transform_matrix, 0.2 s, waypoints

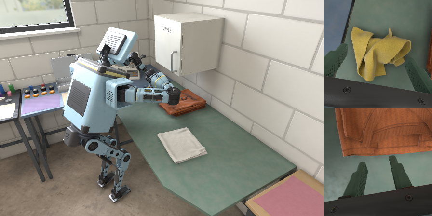R 450 -202 139, 34 -6 -94, -17 -99 0, 39. L 590 89 208, 56 -17 -81, -30 -95 0, 100. Base. Camera -628 -1294 950, 61 60 -52, 69 -72 -1
right matrix: 0.925 -0.172 0.338 0.450 -0.160 -0.985 -0.063 -0.202 0.344 0.004 -0.939 0.139; gripper: 0.039
left matrix: 0.774 -0.300 0.557 0.590 -0.245 -0.954 -0.173 0.089 0.584 -0.003 -0.812 0.208; gripper: 0.100
base: 0.000 0.000 0.000

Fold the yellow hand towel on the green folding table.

right matrix: 0.939 -0.111 0.325 0.446 -0.103 -0.994 -0.043 -0.197 0.328 0.007 -0.945 0.141
left matrix: 0.786 -0.292 0.544 0.594 -0.248 -0.956 -0.154 0.089 0.566 -0.014 -0.825 0.204; gripper: 0.094
